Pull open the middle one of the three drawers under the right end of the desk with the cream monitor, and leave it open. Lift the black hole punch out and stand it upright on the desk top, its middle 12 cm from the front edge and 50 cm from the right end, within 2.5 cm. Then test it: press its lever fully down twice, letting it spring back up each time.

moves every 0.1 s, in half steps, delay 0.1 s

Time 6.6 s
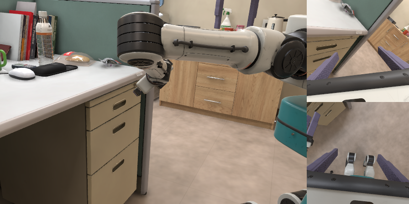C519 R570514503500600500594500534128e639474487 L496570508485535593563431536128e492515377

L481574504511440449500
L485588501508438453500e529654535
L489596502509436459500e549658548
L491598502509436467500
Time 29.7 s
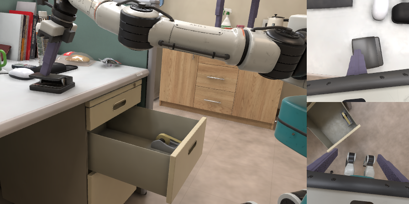C519 R571514503500600500594500534128e639474487 L412556462462592509522499597000e489512404

L501482506
L502472509e504478519
L501472506
L502472500500500500522
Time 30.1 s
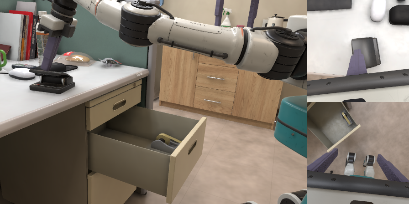C519 R570514503500600500594500534128e639474487 L413552464464593509522500597000e490509407

L508474500502500502500
L515476495503500507540
L532474485504500511540
L550470476507500514540
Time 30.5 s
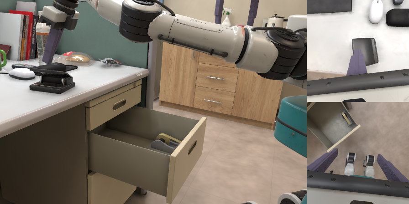C519 R570514503500600500594500534128e639474487 L415546463461592509522499597000e490508405

L566472469509500516540
L575478465507500516540
L575484465507500514540
L568490468506500511540
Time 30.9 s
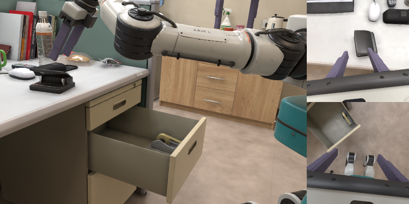C519 R570514503500600500594500534128e639474487 L428540457450585514523497597073e490515385

L553496475505500507535
L534498485503500505500
L518500492
hold
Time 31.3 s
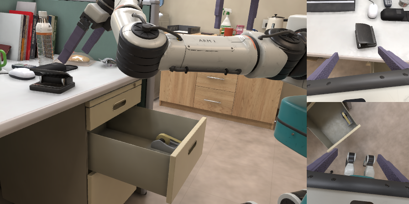C519 R570514503500600500594500534128e639474487 L440538452443580518523495597128e492520375

hold
hold
hold
hold
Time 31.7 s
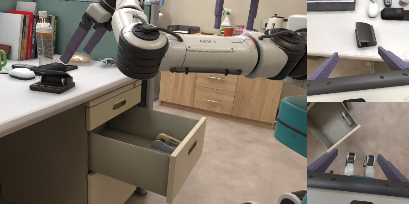C519 R570514503500600500594500534128e639474487 L441538451443580518523495597128e492520375

hold
hold
hold
hold
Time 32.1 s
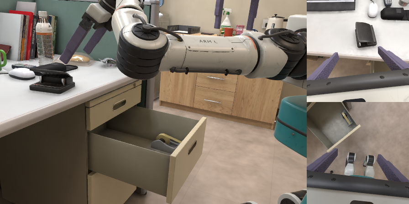C519 R570514503500600500594500534128e639474487 L441538451443580518523495597128e492520375

hold
hold
